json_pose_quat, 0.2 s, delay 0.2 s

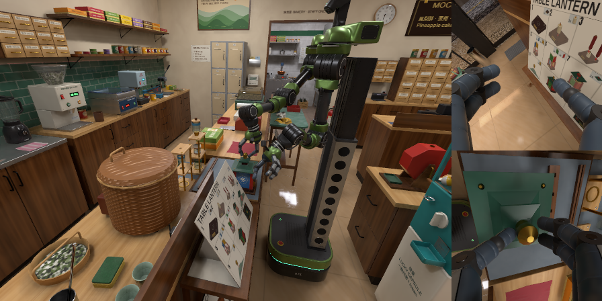R 445 345 1107, 29 2 -96, 95 9 29, 26, tips 0 -22 145, 12 21 146, -12 21 146. L 341 638 1161, 27 86 -44, 73 -48 -49, 65, tips 0 41 145, 12 -40 146, -12 -40 146. Base. Camera 333 1383 1611, 19 -89 -42, -98 -22 1
{"right": {"position": [0.445, 0.345, 1.107], "rotation": [0.100, 0.667, 0.730, 0.108], "gripper": 0.026, "thumb": [0.000, -0.022, 0.145], "index": [0.012, 0.021, 0.146], "middle": [-0.012, 0.021, 0.146]}, "left": {"position": [0.341, 0.638, 1.161], "rotation": [0.424, -0.797, -0.287, -0.320], "gripper": 0.065, "thumb": [0.000, 0.041, 0.145], "index": [0.012, -0.040, 0.146], "middle": [-0.012, -0.040, 0.146]}, "base": [0.000, 0.000, 0.000]}

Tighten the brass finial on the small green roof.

{"right": {"position": [0.446, 0.343, 1.106], "rotation": [0.037, 0.230, 0.963, 0.139]}, "left": {"gripper": 0.064}}
